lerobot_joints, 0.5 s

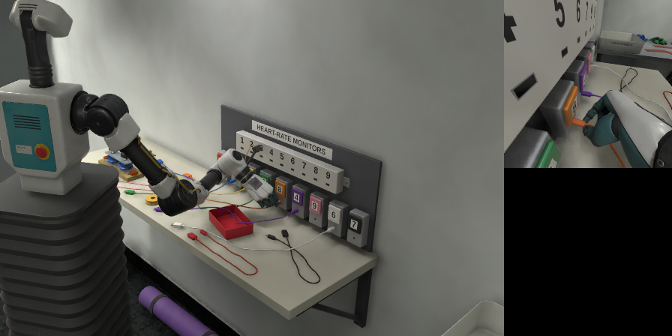R joints 8 32 78 -16 -88 137, 393 -601 914, 40 -35 -85, -65 -76 0, 0, tips 10 39 123, 16 56 126, 7 45 63, -10 43 56, -22 42 51. Torso joints 445. Base. Camera -1327 -927 1829, 89 21 -41, 24 -97 1
{"j1.pos": 8.1, "j2.pos": 31.6, "j3.pos": 78.4, "j4.pos": -16.4, "j5.pos": -88.5, "j6.pos": 137.0, "grip.pos": 0, "thumb_x.pos": 10.1, "thumb_y.pos": 38.6, "thumb_z.pos": 122.7, "index_x.pos": 16.0, "index_y.pos": 56.0, "index_z.pos": 125.7, "middle_x.pos": 6.6, "middle_y.pos": 44.7, "middle_z.pos": 62.6, "ring_x.pos": -10.1, "ring_y.pos": 43.4, "ring_z.pos": 55.7, "little_x.pos": -21.8, "little_y.pos": 41.5, "little_z.pos": 51.0, "t1.pos": 444.6, "forward.pos": 0.0, "left.pos": 0.0, "turn_left.pos": 0.0}

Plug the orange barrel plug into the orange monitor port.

{"j1.pos": 4.7, "j2.pos": 33.0, "j3.pos": 81.9, "j4.pos": -14.7, "j5.pos": -86.5, "j6.pos": 136.3, "grip.pos": 0, "thumb_x.pos": 19.0, "thumb_y.pos": 66.3, "thumb_z.pos": 109.5, "index_x.pos": 22.6, "index_y.pos": 24.9, "index_z.pos": 109.1, "middle_x.pos": 6.6, "middle_y.pos": 44.7, "middle_z.pos": 62.5, "ring_x.pos": -10.2, "ring_y.pos": 43.7, "ring_z.pos": 55.4, "little_x.pos": -21.4, "little_y.pos": 41.3, "little_z.pos": 51.5, "t1.pos": 444.5, "forward.pos": 0.1, "left.pos": 0.0, "turn_left.pos": 0.0}
